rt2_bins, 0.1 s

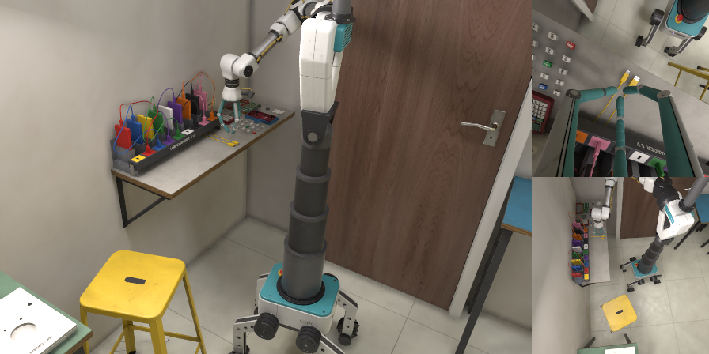R 444 -314 879, 0 1 -100, 25 97 1, 13, tips 0 -13 199, 11 6 199, -11 6 199. Base. Camera -278 1326 1737, 27 -81 -52, -94 -34 4

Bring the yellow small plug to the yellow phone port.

0 128 128 128 128 128 128 236 128 128 128 128 128 128 128 128 128 128 128 128
